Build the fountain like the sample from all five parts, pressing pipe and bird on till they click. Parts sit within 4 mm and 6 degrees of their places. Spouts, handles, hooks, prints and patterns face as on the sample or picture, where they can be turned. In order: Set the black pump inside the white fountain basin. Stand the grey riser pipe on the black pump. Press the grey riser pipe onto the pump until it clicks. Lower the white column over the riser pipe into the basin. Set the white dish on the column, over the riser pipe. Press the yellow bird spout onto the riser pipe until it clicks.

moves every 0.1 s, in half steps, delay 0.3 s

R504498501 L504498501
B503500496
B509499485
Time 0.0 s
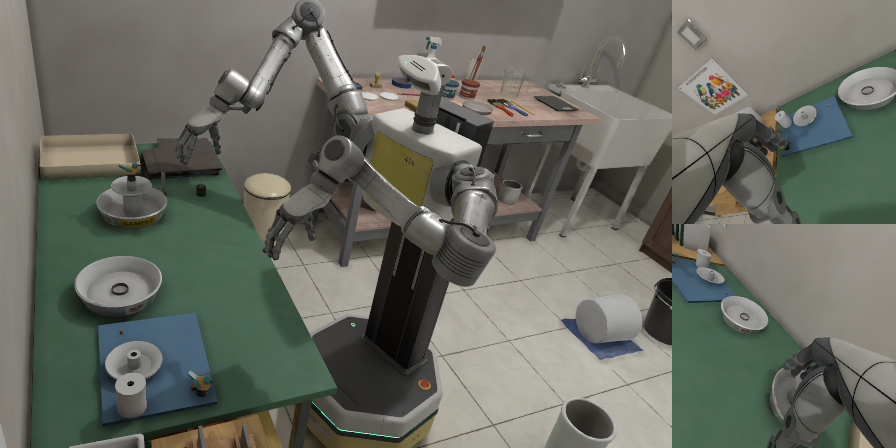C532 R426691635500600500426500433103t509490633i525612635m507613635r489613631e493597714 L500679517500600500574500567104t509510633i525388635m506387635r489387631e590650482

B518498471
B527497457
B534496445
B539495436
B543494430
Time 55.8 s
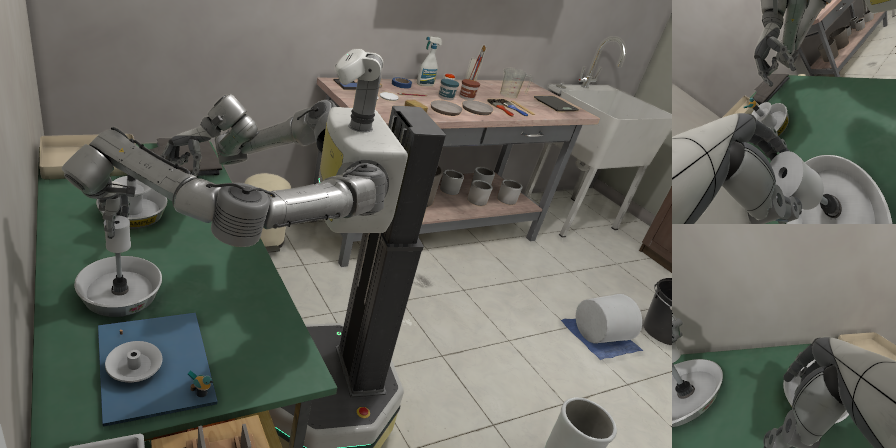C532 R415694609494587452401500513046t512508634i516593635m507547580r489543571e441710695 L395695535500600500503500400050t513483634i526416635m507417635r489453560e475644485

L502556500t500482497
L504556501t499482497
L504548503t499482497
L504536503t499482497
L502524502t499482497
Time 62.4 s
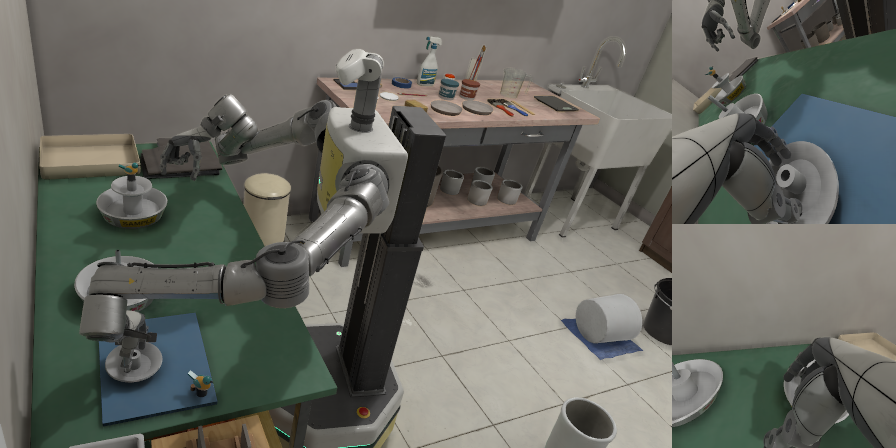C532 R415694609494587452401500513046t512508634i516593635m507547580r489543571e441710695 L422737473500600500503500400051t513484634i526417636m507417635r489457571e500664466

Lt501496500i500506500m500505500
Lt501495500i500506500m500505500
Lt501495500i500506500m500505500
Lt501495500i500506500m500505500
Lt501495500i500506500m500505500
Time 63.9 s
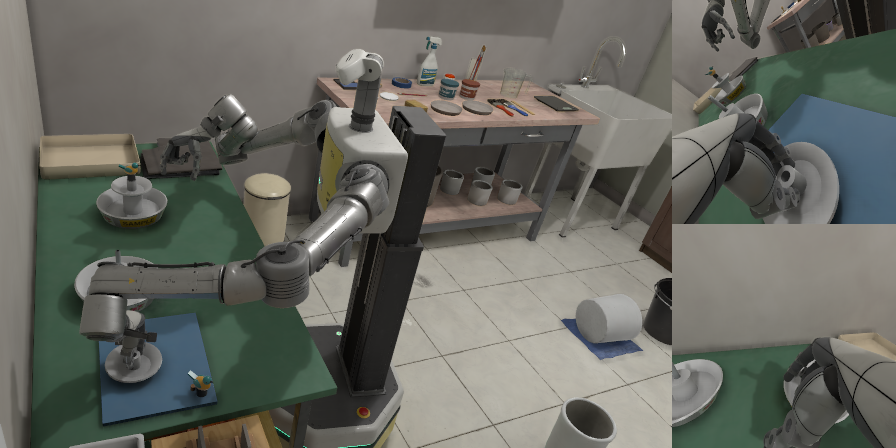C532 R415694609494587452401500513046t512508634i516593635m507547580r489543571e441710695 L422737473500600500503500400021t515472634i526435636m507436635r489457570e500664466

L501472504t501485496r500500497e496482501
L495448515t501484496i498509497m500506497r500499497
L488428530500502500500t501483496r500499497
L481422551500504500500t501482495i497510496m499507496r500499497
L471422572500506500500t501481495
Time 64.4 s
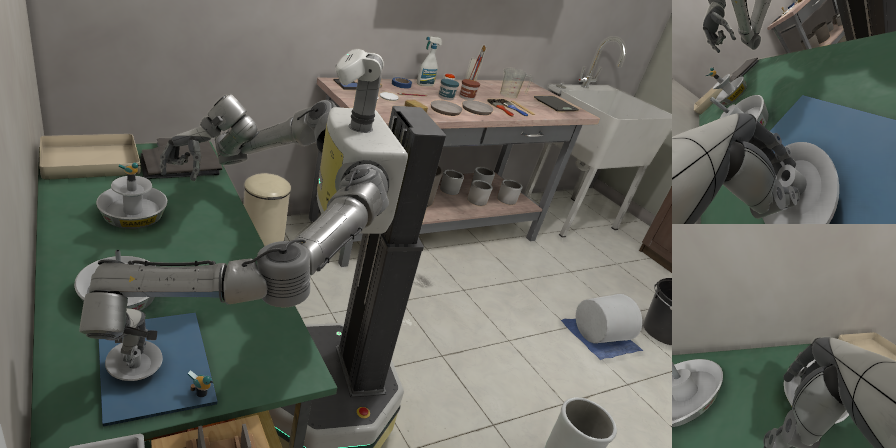C532 R415694609494587452401500513046t512508634i516593635m507547580r489543571e441710695 L422735473500600500503500400020t515471634i527435636m507436635r490457565e500662466

L466428585500508500500t501481495r500499498
L464432589500508500500t501481495m500507497e461474525
L464436589500508500500t501482495r499498499e454472530
L463438591500508500500t501482495e451480534
L463444593500508500500t501482495e446482539
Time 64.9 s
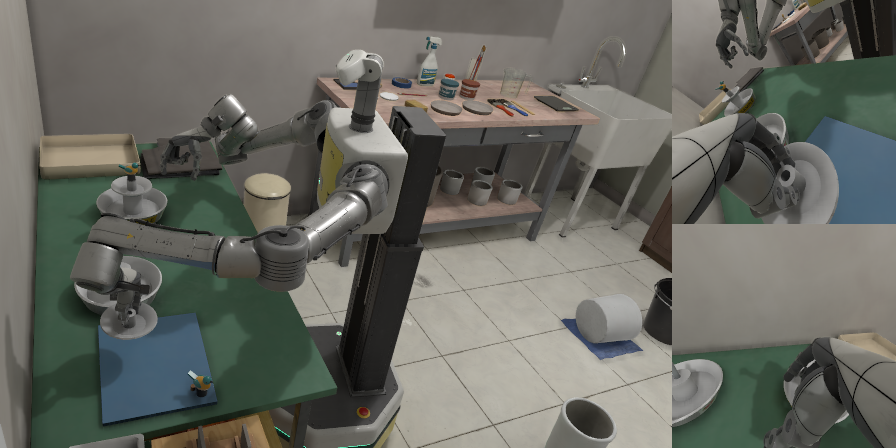C532 R415694609494587452401500513046t512508634i516593635m507547580r489543571e441710695 L415716487500600500499500400019t515471634i526435636m506436634r489455561e497654468

L461448594500508500500t501482495i499511497e443484545
L460454598500508500500t501482495e440486550
L460464600502508502500t501482495e440492552
L462484599502508502500t501482495e441500554
L464502589t501481495e441510554
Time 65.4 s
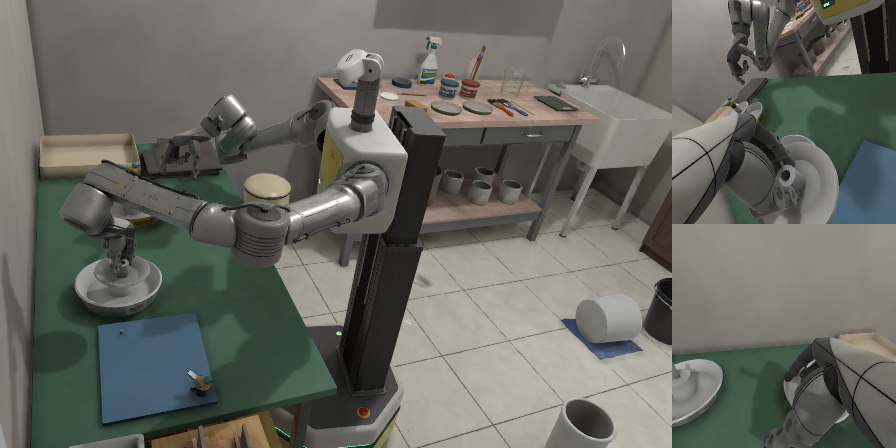C532 R415694609494587452401500513046t512508634i516593635m507547580r489543571e441710695 L405701511501600499492500400019t515471634i526435636m507436635r488453560e485647477

L474516562500502500500t501481495e460514542
L488520534t501481495e477514524
L500514512t501482495
Lt501482495
Lt501482495
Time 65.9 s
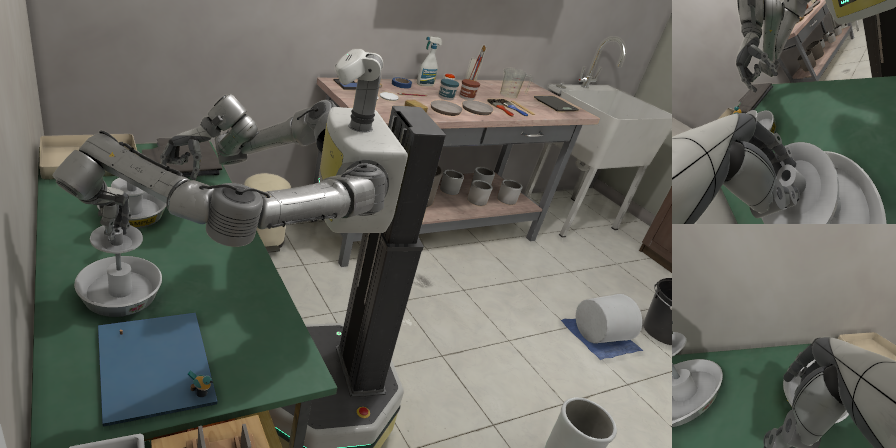C532 R415694609494587452401500513046t512508634i516593635m507547580r489543571e441710695 L395699535501600500486500401019t515471634i527435636m507436635r488453560e471647489

Lt501482495
Lt501482495
Lt501482495
L502498498t501482495
Lt501482495m500506498
Lt501482495
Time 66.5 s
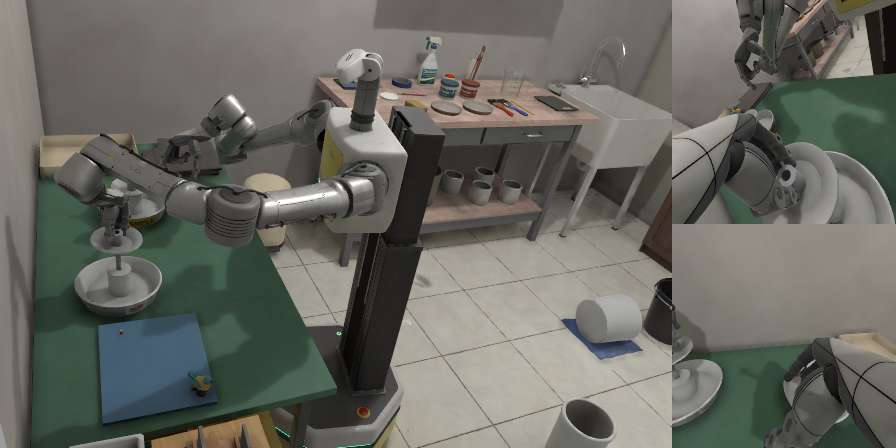C532 R415694609494587452401500513046t512508634i516593635m507547580r489543571e441710695 L394701536500600500486500401019t515471634i527435636m507436635r488453560e471648490

Lt501482495
Lt501482495m499507497
Lt501482495
L504502501t501482495
L502514500500500498500t501482495
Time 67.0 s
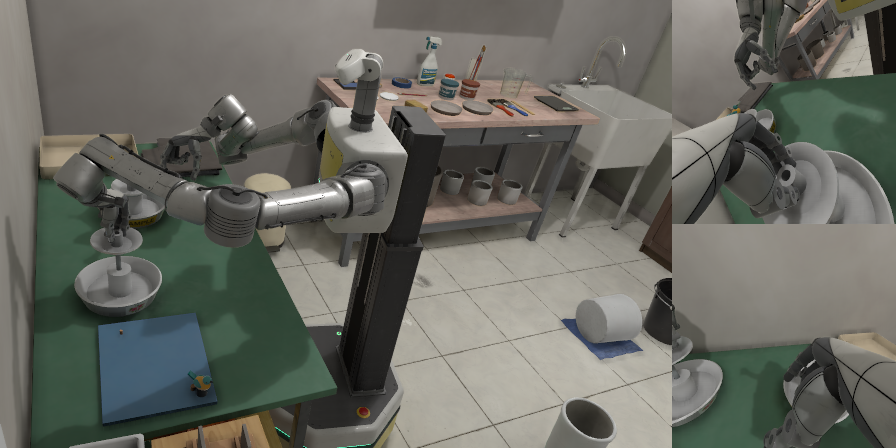C532 R415694609494587452401500513046t512508634i516593635m507547580r489543571e441710695 L394701536500600500486500401019t515471634i527435636m507435635r488453560e471648490

L502522498502500498500t501482495
L502522500502500498500t501482495
L502524500502500498500t501482495
L502536500t501482495
L504546501t501482495
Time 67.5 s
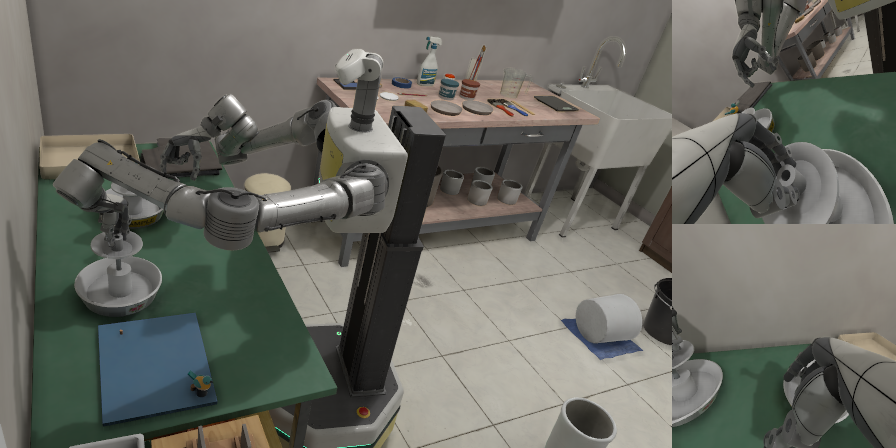C532 R415694609494587452401500513046t512508634i516593635m507547580r489543571e441710695 L394705536501600501486501401019t515471634i527435636m506436635r488453560e470650490

L504548501t501482495i497511496e491524506
L502540502t501482495e488516510
L502524502t501482495e490514508
L502510502t501482495
L504502501t501482495
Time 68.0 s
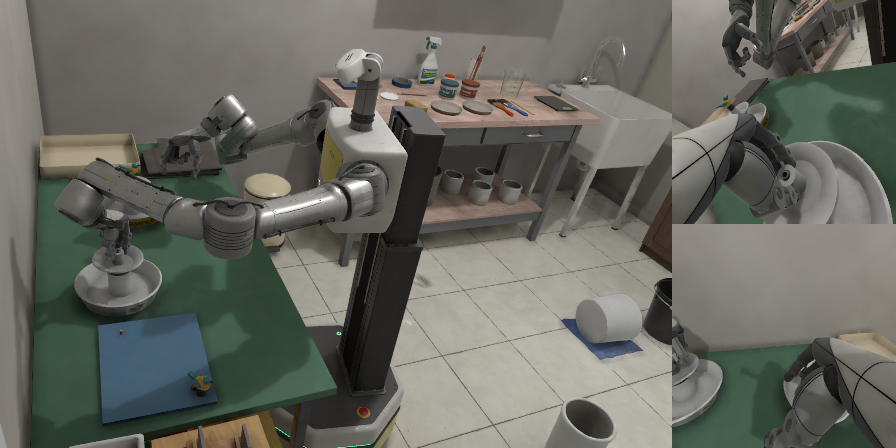C532 R415694609494587452401500513046t512508634i516593635m507547580r489543571e441710695 L394716536502600502486502401019t515471634i527435636m506436635r488453560e470656490

Lt501482495
Lt501482495
L502498500t501482495
Lt500491498i499505499m500503499
L502496500t500501500i500501500m500501500
Li500499500m500499500
L502494500
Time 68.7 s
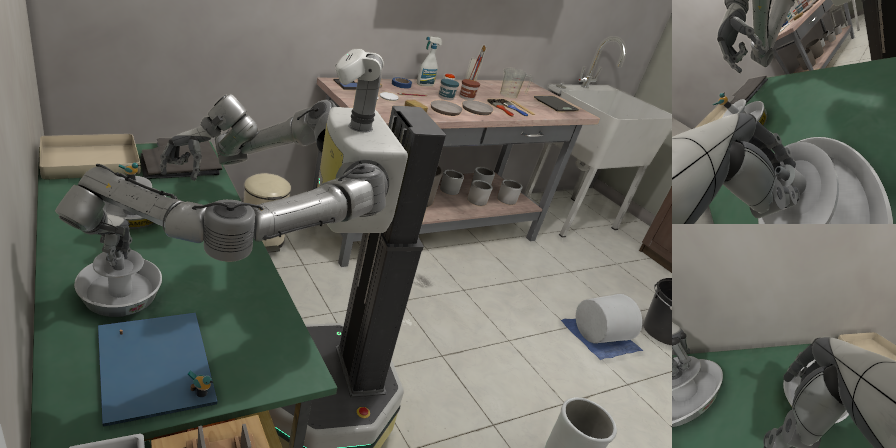C532 R415694609494587452401500513046t512508634i516593635m507547580r489543571e441710695 L394719536502600502486502401019t515471634i526435636m506436635r488453560e470658490

L502490500t500500499i500499500m500499500
L502484502t500501500i500499500m500499500
L504472501t499504500i500495500m500494500
L506458499t499507500i499489499m500489500r500502505
L524446490500502500500t499509500i499487499m500487500r501503507
